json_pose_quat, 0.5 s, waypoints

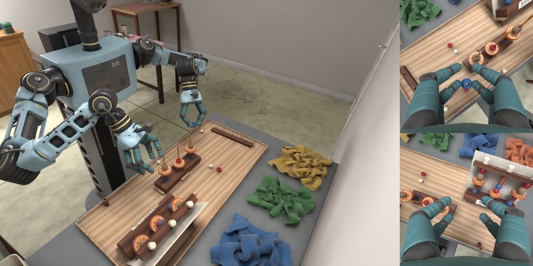R 511 -168 221, 48 17 -86, 33 -94 0, 51, tips 19 -34 131, 19 33 131, -19 33 131, -19 -33 131. L 457 119 176, 41 -30 -86, -60 -80 0, 17, tips 19 17 131, 19 -16 131, -19 -17 131, -19 18 131. Base. Camera 910 -486 736, -45 64 -63, 81 59 2
{"right": {"position": [0.511, -0.168, 0.221], "rotation": [0.045, -0.950, -0.164, -0.261], "gripper": 0.051, "thumb": [0.019, -0.034, 0.131], "index": [0.019, 0.033, 0.131], "middle": [-0.019, 0.033, 0.131], "ring": [-0.019, -0.033, 0.131]}, "left": {"position": [0.457, 0.119, 0.176], "rotation": [0.083, 0.916, -0.303, 0.250], "gripper": 0.017, "thumb": [0.019, 0.017, 0.131], "index": [0.019, -0.016, 0.131], "middle": [-0.019, -0.017, 0.131], "ring": [-0.019, 0.018, 0.131]}, "base": [0.000, 0.000, 0.000]}

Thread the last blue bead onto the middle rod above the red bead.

{"right": {"position": [0.511, -0.169, 0.222]}, "left": {"position": [0.491, -0.012, 0.207], "rotation": [0.093, 0.905, -0.331, 0.250], "thumb": [0.019, 0.017, 0.130], "middle": [-0.019, -0.013, 0.130], "ring": [-0.019, 0.012, 0.130]}}
